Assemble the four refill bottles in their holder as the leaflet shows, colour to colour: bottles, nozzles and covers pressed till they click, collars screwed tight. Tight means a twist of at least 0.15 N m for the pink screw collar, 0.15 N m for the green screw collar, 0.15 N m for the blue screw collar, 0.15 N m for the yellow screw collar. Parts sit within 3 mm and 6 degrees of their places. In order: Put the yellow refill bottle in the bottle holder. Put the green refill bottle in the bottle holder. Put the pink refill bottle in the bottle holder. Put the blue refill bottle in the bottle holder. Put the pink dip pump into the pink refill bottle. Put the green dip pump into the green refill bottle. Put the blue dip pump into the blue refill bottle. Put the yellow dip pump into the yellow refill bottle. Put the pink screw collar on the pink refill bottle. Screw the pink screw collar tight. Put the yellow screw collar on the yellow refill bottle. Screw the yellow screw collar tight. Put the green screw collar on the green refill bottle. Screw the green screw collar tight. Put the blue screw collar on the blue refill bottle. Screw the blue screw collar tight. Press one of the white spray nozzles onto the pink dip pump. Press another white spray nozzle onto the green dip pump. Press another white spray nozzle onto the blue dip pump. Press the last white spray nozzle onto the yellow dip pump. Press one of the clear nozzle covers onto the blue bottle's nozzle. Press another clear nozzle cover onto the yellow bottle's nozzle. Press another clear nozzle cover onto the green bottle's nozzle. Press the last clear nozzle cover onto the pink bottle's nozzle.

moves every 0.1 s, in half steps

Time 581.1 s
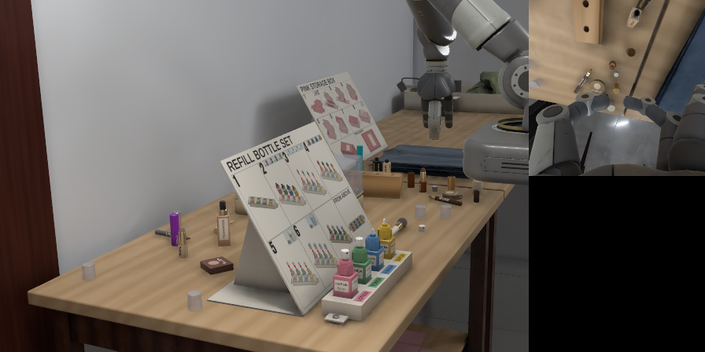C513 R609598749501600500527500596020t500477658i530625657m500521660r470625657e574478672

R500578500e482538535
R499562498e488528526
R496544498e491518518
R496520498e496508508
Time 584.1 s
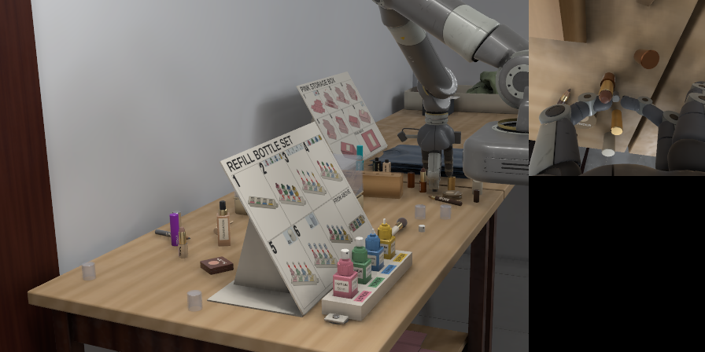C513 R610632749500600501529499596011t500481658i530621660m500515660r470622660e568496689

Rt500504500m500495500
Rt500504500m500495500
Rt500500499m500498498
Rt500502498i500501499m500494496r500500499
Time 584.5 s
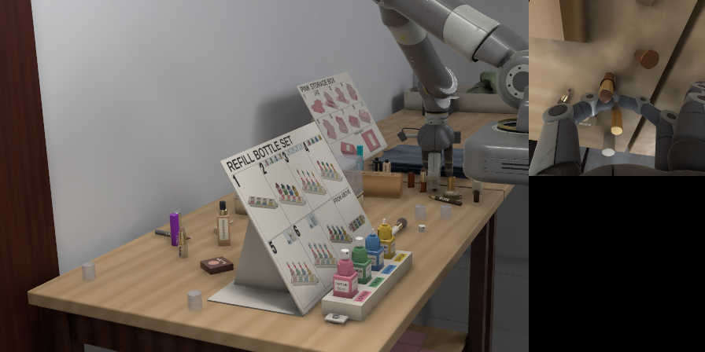C513 R610632749500600501529499596007t500483659i530621660m500513661r470622660e568496689

R500502500t500504496i500496503m500491494r500496504
Rt500505496i500493505r500493506
Rt500506496i500493505m500490495r500493505
Rt500506497i500496503r500493505
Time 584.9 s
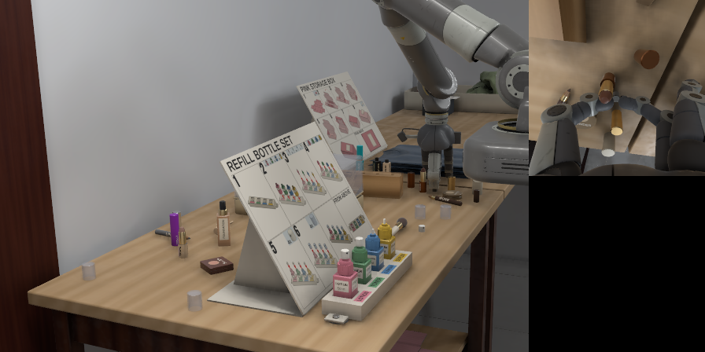C513 R610632749500600501529499596007t500483658i530610669m500513660r470615666e568496689

Ri500499500r500493505
Ri500501499r500493505
hold
R500496500i500503498r500499501
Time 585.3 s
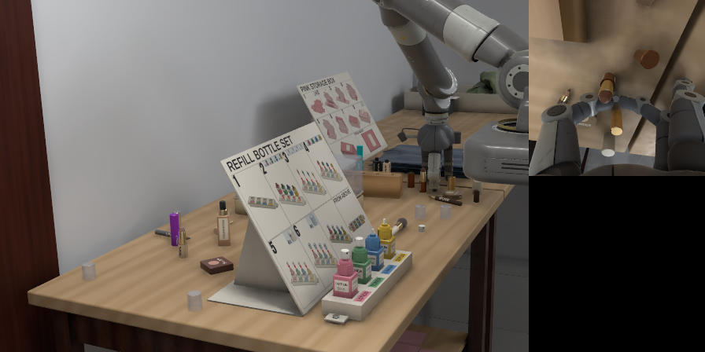C513 R610632749500600501529499596007t500483658i530604673m500513660r470607671e568496689

R500480500
R500460500
R500444500
R502438499
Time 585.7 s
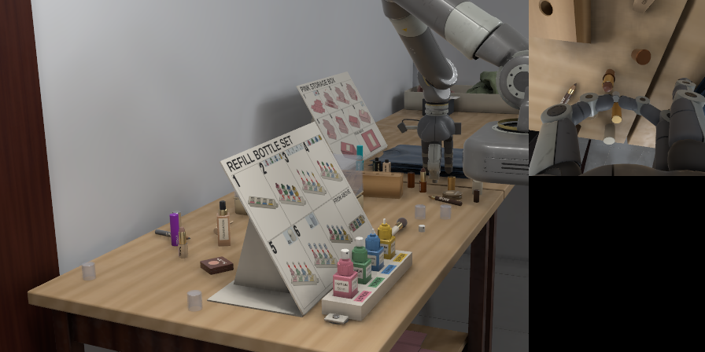C513 R610624749500600501529499596007t500483658i530604673m500512660r470606671e569490685

R500444500
R500458500
R500476500
hold
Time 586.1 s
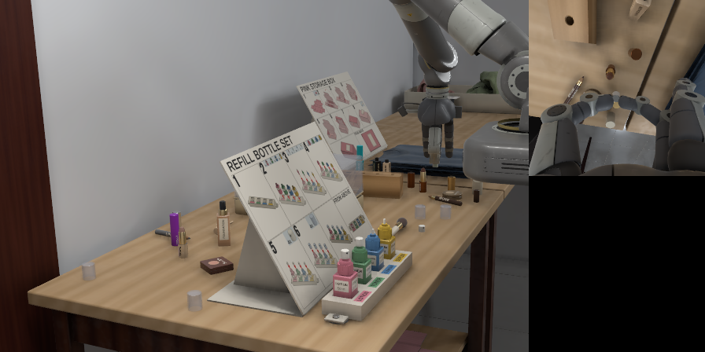C513 R610615749500600501529499596007t500483658i530605673m500512660r470606672e571485680

hold
hold
B496500500
B485500500
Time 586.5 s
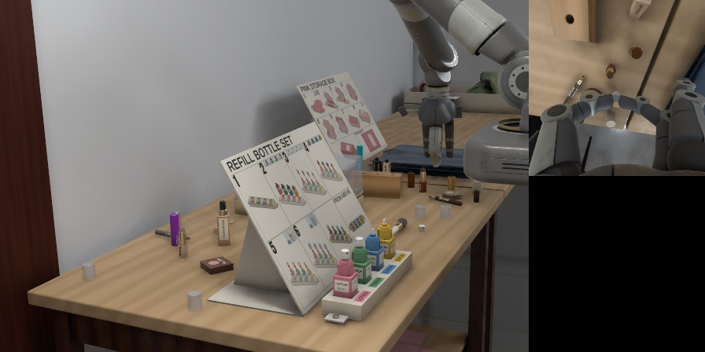C513 R611615749501600501529499596007t500483658i530605673m500512660r470606672e572485680

B470500500
R504498499 B457500500
B449500500
B447500500
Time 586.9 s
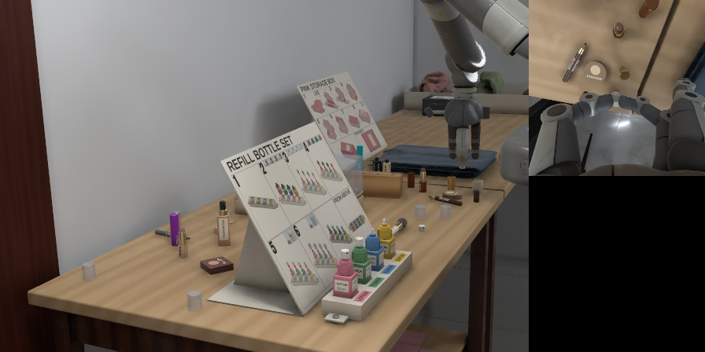C513 R629615740500600501529499596007t500483658i530605673m500512660r470606672e587485672

B450500500
B458500500
B470500500
B485500500
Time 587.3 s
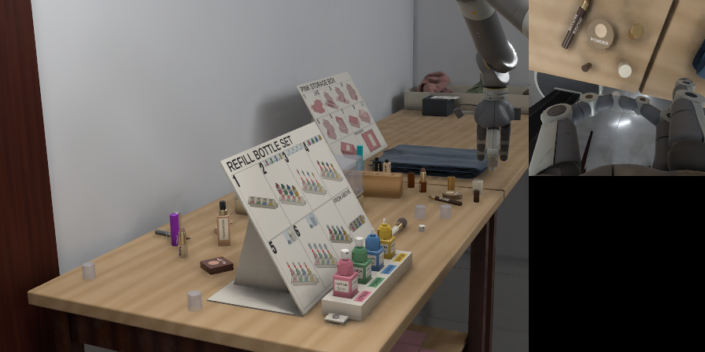C513 R643615732500600501529499596007t500483658i530605673m500512660r470606672e604485664

hold
hold
hold
hold
